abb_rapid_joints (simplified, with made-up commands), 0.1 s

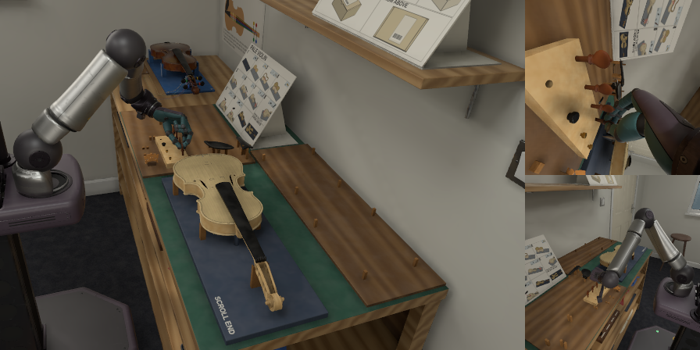R joints -4 44 54 110 -94 93 78, 472 145 64, 9 -76 -64, 100 7 5, 0, tips 15 39 124, 24 53 126, 6 54 125, -10 41 57, -21 40 52. Torso joints 577. Base. Camera 169 -1175 775, 36 78 -52, 92 -37 8
MoveAbsJ [-3.6,44.0,54.0,110.2,-94.4,93.5,78.1], v10, fine, tool0;
g_MoveTo 0.2;
Set_thumb [15.1,38.6,124.0];
Set_index [23.5,53.5,126.0];
Set_middle [6.0,54.2,125.1];
Set_ring [-9.5,40.8,57.5];
Set_little [-21.1,39.7,52.4];
Set_torso [576.6];
Set_base [0.0,0.0,0.0];

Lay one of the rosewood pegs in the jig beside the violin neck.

MoveAbsJ [-2.3,42.4,55.8,110.1,-93.5,94.1,76.5], v80, fine, tool0;
g_MoveTo 0.0;
Set_thumb [17.1,52.4,119.3];
Set_index [21.5,44.9,122.8];
Set_middle [5.4,47.8,122.1];
Set_ring [-10.5,41.7,56.7];
Set_little [-21.1,40.7,51.5];
Set_base [0.0,-0.1,0.0];
